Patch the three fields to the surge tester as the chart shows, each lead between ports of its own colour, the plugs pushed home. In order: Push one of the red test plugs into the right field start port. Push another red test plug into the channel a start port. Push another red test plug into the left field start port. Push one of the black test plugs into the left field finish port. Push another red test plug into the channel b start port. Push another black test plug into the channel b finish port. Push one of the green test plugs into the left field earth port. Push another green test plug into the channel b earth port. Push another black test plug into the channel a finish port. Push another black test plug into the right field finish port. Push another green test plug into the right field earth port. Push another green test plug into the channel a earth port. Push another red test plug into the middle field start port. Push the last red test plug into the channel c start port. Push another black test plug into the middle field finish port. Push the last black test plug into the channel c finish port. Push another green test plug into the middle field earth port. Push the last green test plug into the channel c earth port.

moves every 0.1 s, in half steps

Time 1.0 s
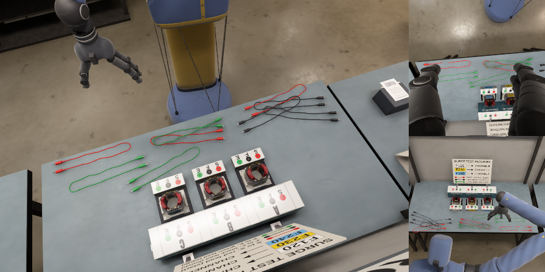C563 R409669388500600500599500517152t500408677i515590678m485590678e325552452

R502498502
R502494502
R502482504e496490500
R502468504e496476498
R504456504e496464498
R504448502e498460500
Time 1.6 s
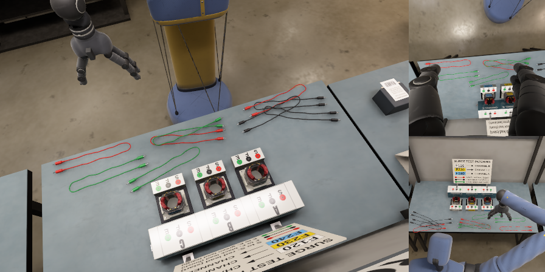C563 R409663388500600500599500517152t500408677i515590678m485590678e325546453

R502444502e498458504
R502452502e496462502
R502456502e496464498
R502458502e496464498
R502458502e496464498
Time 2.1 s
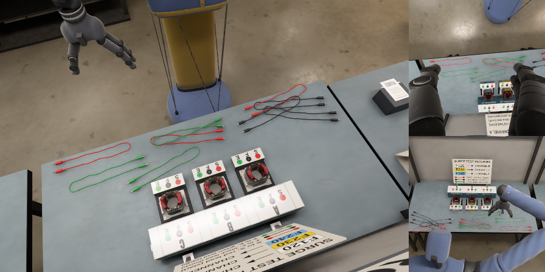C563 R409652388501600500599499517152t500408677i515590678m485590678e325534453

R504454504e496462500
R504452504e496462500
R502456504e496464498
R502456502e496464498
R502458502e496464498
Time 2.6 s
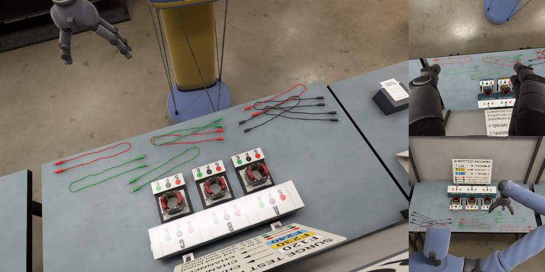C563 R409639388500600500599500517152t500408677i515590678m485590678e325523453

R504464502e496466496
R504478504e495478493
hold
hold
hold
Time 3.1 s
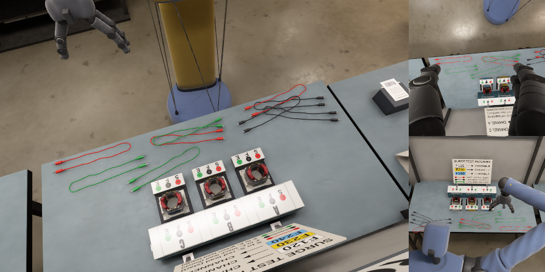C563 R409635388500600500599500517152t500408677i515590678m485590678e325517452

hold
hold
B501502500
B505509499
B512521498
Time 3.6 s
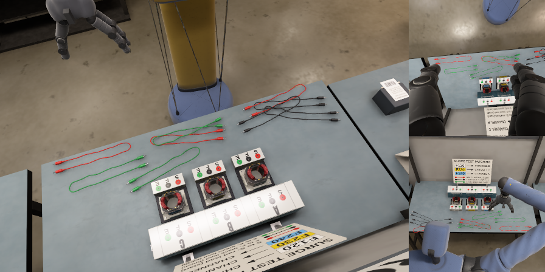C563 R411635388501600500599499517152t500408677i515590678m485590678e327517452

B519532498
B524541497
B527548497
B530553497
B530553496
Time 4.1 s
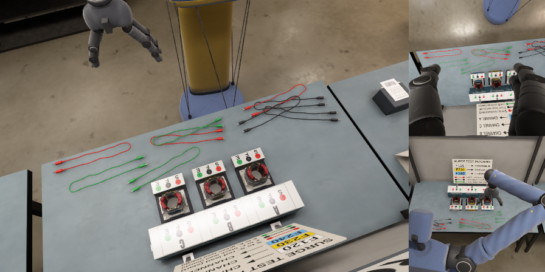C563 R438635378500600500599500516152t500408677i515590678m485590678e351517444

B528549496
B525544497
B520535498
B513524499
R498496504 B507512500
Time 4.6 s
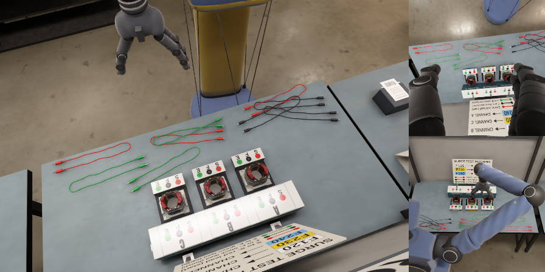C563 R456635371500600500599500515152t500408677i515590678m485590678e371517438

hold
hold
hold
hold
hold
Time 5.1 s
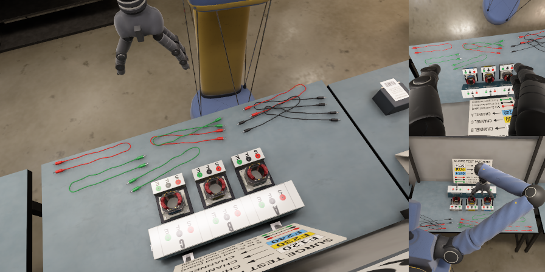C563 R455635371501600500599499515152t500408677i515590678m485590678e373517437

hold
hold
hold
hold
hold
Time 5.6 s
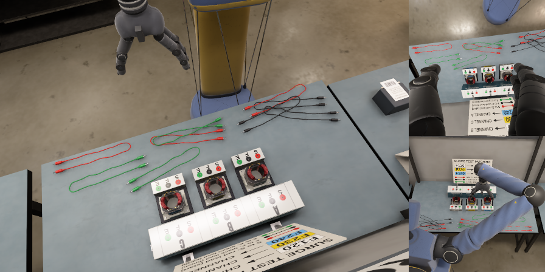C563 R455635371501600500599499515152t500408677i515590678m485590678e373517437

hold
hold
hold
hold
hold
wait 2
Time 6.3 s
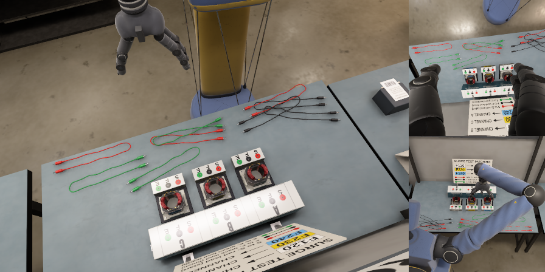C563 R456635371500600500599500515152t500408677i515590678m485590678e373517437

hold
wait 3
R500496502
R496496502500502500500
R494494501
R494494501498504500500
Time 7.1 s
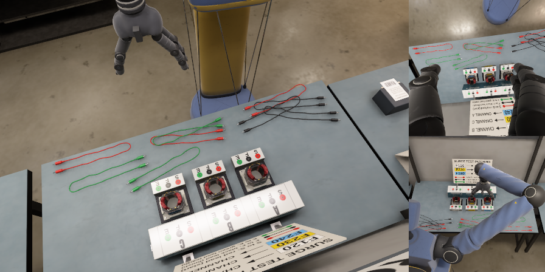C563 R454634370501600500599499514152t500408677i515590678m485590678e372517438

R492494501
R490492501498504502500e493500509
R488492501498504502500e493498511
R488492501498506500500e489500513
R484492501498506500500
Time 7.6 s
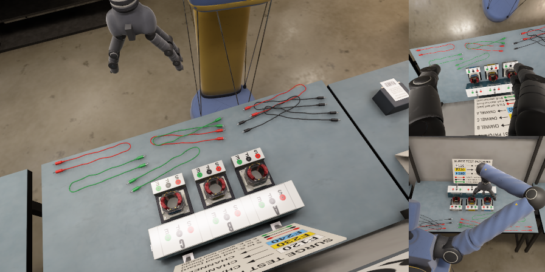C563 R450633370501600498600500509152t500408677i515590678m485590678e370516441

R480490498498506500500
R480490498498506500500
R478490500498508502500e489500515
R478490500498508502500e490498517
R478488500498508500500e486502521
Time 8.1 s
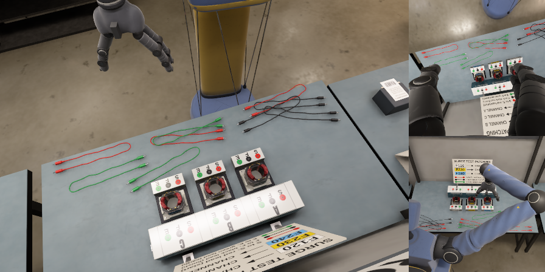C563 R444631369500600497600500502152t500408677i515590678m485590678e367516445

R474490500498510500500e482504521
R470490501498510500500e482504521
R470490501496510500500e482504523
R468490501496510500500e482506525
R468488501498510500500e482506523
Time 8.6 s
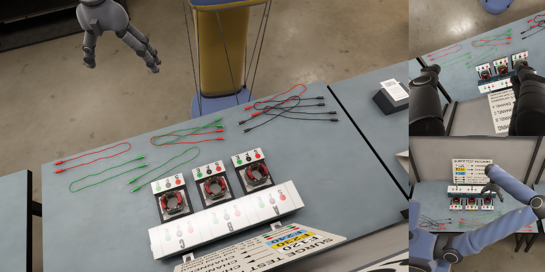C563 R435629368501600494600498493152t500408677i515590678m485590678e363517452

R468488503498512500500e482508523
R466488503496512500500e480508526
R464490503496512500500e478510528
R461490505498512500500e480510526
R461490505498514500500e480510526
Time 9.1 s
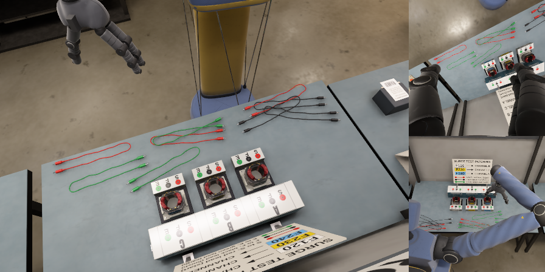C563 R425627368502600492598497483152t500408677i515590678m485590678e358518460

R461492507498514500500e478512528
R459492507496514500500e477512530
R459492507496514498500e477514532
R459492509498514498500e477516530
R459496509498514498500e475518530
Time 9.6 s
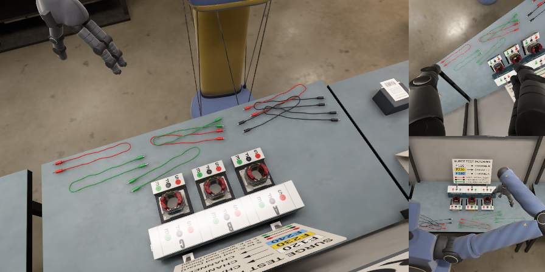C563 R412626369503599489595494469152t500408677i515590678m485590678e352521469

R459496509498514498500e475518530
R459496511498514498500e475520530
R459498511498516498500e475522532
R459500513498516498500e475522532
R459502513498516498500e475524532
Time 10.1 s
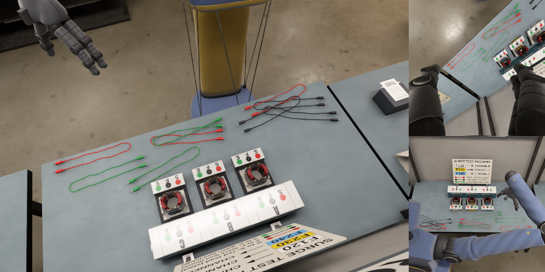C563 R400626371505599487589490455152t500408677i515590678m485590678e345526478

R461504513498514496500e475526530
R461506513498514496500e475528530
R461506513498516496500e475530530
R463508513498516496500e476534528
R465510515498516496500e478534528
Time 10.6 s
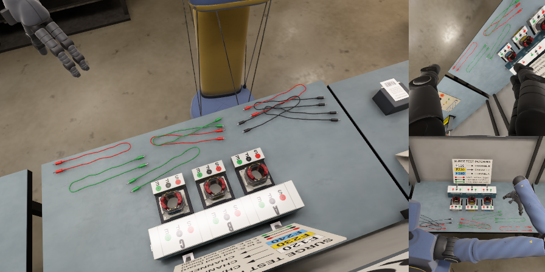C563 R389629374508598484581485443152t500408677i515590678m485590678e339533487

R467512515501514494500e478534526
R469514513501514494500e478536524
R469516513501514494500e478538522
R471518514501514494500
R475518514501514494500
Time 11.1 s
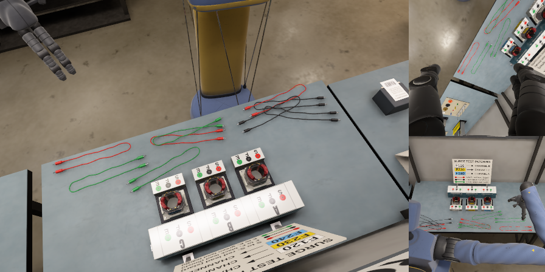C563 R380634377512598484571480433152t500408677i515590678m485590678e333542494

R477520512501514494500
R479524512501514494500
R481524510501514494500e481546514
R483526511501512494500e481548510
R485528509503512492500e481546510
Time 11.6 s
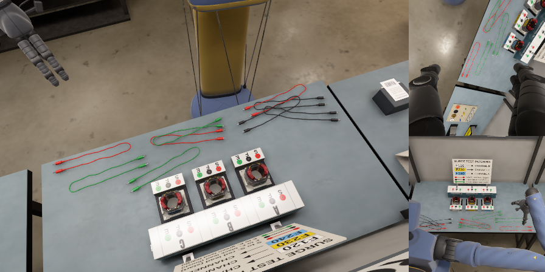C563 R374642379517597482561476424152t500408677i515590678m485590678e328553499

R487528509503512492500e483546507
R491530507503512494500e485546507
R494530505503512494500e486546505
R496530504503510492500e488544501
R500530502503510492500e488544499
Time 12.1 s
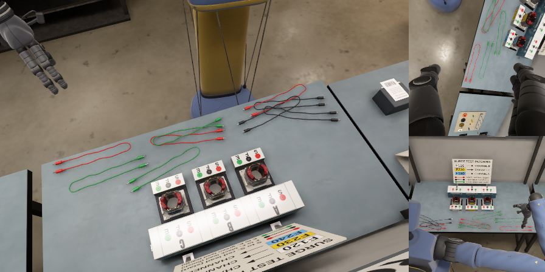C563 R371651380523596483550473418152t500408677i515590678m485590678e324565501

R502532502503510492500e490546495
R504530500503508494500e490544495
R506532501504508494500e491544493
R510532499505508492500e493540489
R512532497505506492500e493540489
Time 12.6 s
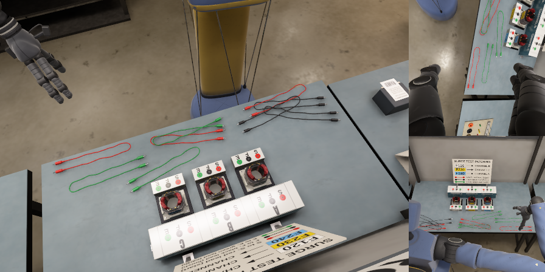C563 R373660379528595484542473413152t500408677i515590678m485590678e322577499

R512530495503506494500e495540488
R516528495503506494500e495542488
R519528494504506494500e495538484
R521528492504506496500e498536478
R521528490504506496500e500536474
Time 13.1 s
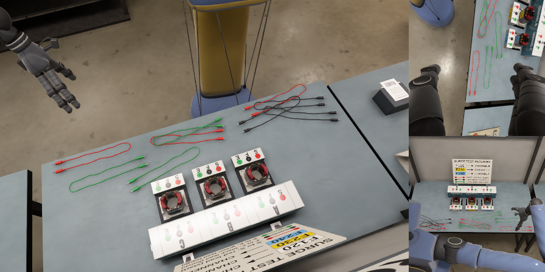C563 R377669377532594486535474410152t500408677i515590678m485590678e321588495

R523524490504504494500e500532476
R523524490504504496500e500528476
R525522490504504496500e502530472
R525520488504504496500
R527520486504502498500
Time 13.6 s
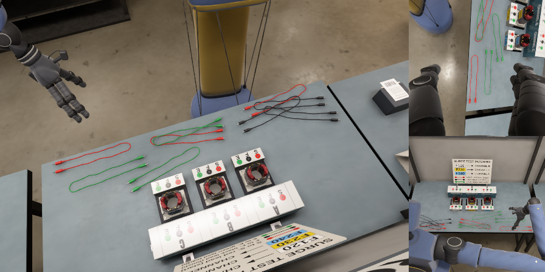C563 R383676373536593489531477408152t500408677i515590678m485590678e321596488

R527518486504502498500
R527516486504502498500
R527514486504502498500
R527512486
R527510484504502500500
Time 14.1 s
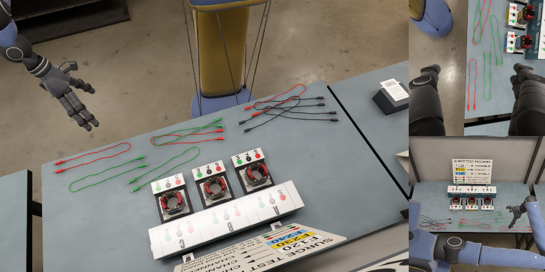C563 R390681369537593492529481406152t500408677i515590678m485590678e322600479

R525510486e507516464
R527510484504502502500
R525506486
R525504484504500502500
R521502484
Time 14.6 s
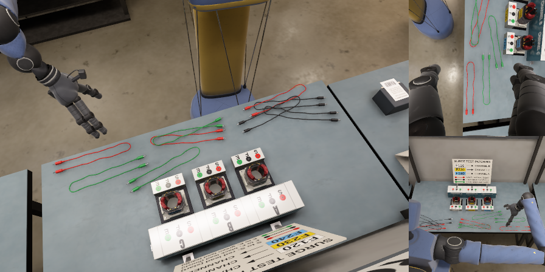C563 R396684364536593496529485405152t500408677i515590678m485590678e325605469

R521502484504500504500e509500467
R521500486
R523498484504502504500
R521498484503502506500
R517498487503502506500e509484471
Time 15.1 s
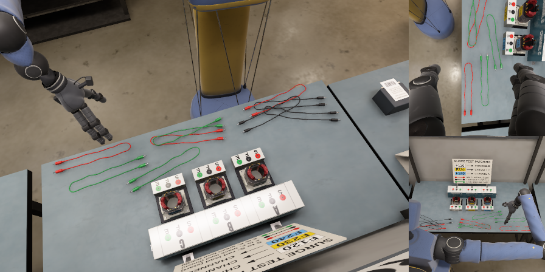C563 R401685359532595498528489405152t500408677i515590678m485590678e328607460

R513496487501502506500
R513492487501502506500
R513494487503500506500
R509498489503500506500
R505496490503502506500
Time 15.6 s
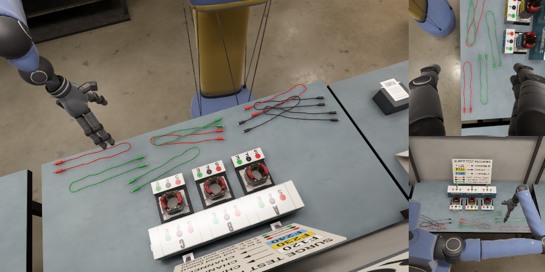C563 R403685355527596500528493404152t500408677i515590678m485590678e331604452

R505494492501502506500
R503492492501502508500
R501494494503502508500e510444481
R499492494503502506500e509426485
R495494494503502508500e512438481
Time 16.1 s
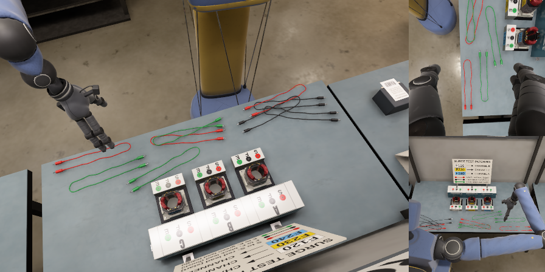C563 R403685353522597502526496404152t500408677i515590678m485590678e333597447

R488490495503504510500e511444483
R489488493503504510500e512452483
R490492497503502508500e512472483
R490490497501502508500e509480487
R490492497501504508500e509480487
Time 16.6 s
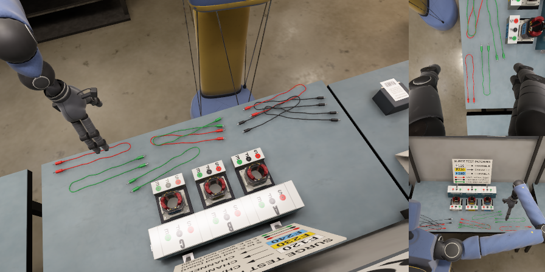C563 R399683351515599504524500403152t500408677i515590678m485590678e336586444

R490490497501504508500e509482487
R488488497501502508500e509480489
R488488499501502506500e511480487
R488486499501502506500e509478491
R488488499501504508500e509482489
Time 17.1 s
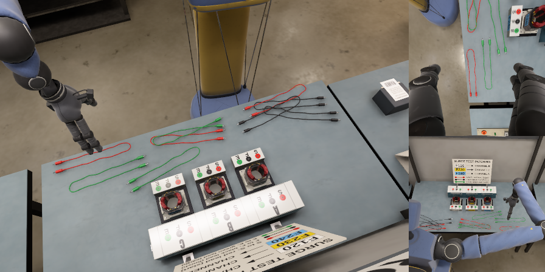C563 R395681350509599505521503402152t500408677i515590678m485590678e338580441

R488488499501504508500e509484489
R488488499501502506500e509482491
R486488501499502506500e506480497
R486486499499504506500e506484495
R488486501501504506500e509484491
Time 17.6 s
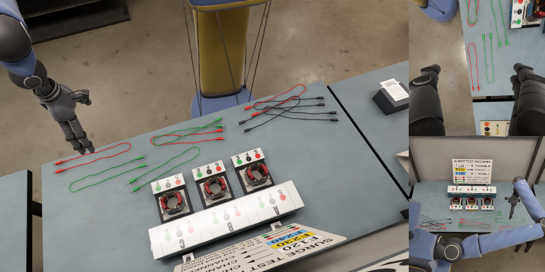C563 R391678349504600506518505402152t500408677i515590678m485590678e340575440

R488488501501502506500e506484495
R488488501499502506500e506482497
R488488501499502506500
R490488501499502506500
R490488501500502504500e506488495
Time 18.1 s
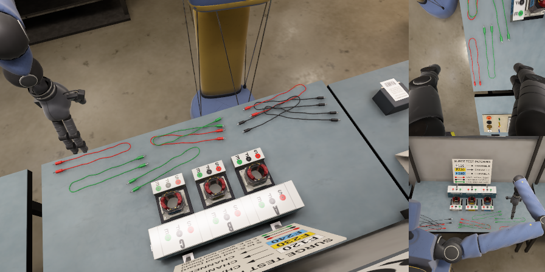C563 R387676349499600506515506401152t500408677i515590678m485590678e341571440

R490488503502502504500e509484493
R492488503502502504500e506488495
R492490501500502504500e504492496
R492490501500502504500e504492496
R494490503500502504500e504494496
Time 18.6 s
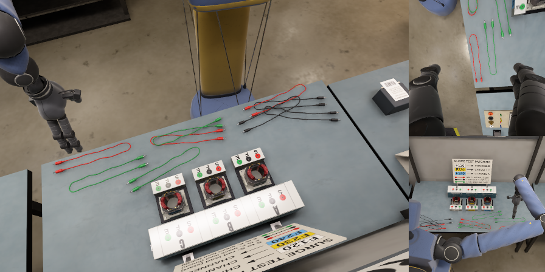C563 R384674348496600506513507401152t500408677i515590678m485590678e342567439

R494490503e502496498
R496492504500502502500e502496498
R498494502500502502500
R498494502
hold
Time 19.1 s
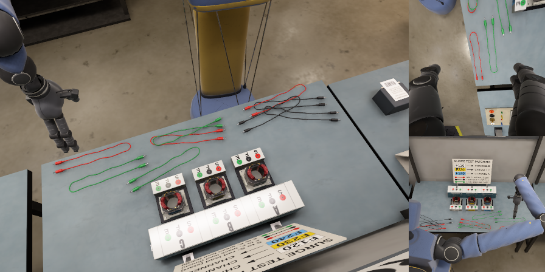C563 R382673348495600506512507401152t500408677i515590678m485590678e343566440

R500494502500500502500
hold
hold
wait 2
R504496504
R505494506
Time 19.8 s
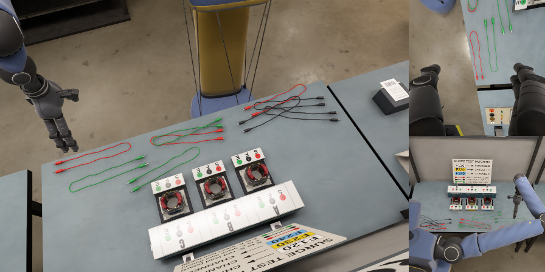C563 R382673348494600506512507401152t500408677i515590678m485590678e343565439

hold
hold
hold
R490500499496502496500t500506500i500494500m500494500
R476504496493502491500t500512500i500488500m500488500
R464514495493504489500t500511500i500489500m500489500
